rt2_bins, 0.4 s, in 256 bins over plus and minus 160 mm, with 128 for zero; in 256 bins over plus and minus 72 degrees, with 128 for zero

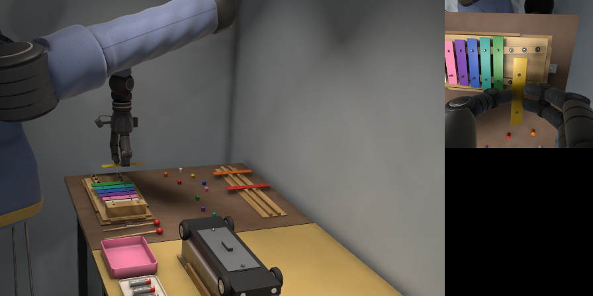R 645 129 74, -3 -6 -100, 48 88 -7, 15, tips 0 -21 159, 15 17 161, -15 17 160. Base. Camera -524 -1239 719, 74 60 -31, 65 -76 6

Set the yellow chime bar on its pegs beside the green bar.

0 127 131 126 128 128 128 254 128 128 128 128 128 128 128 128 128 128 128 128
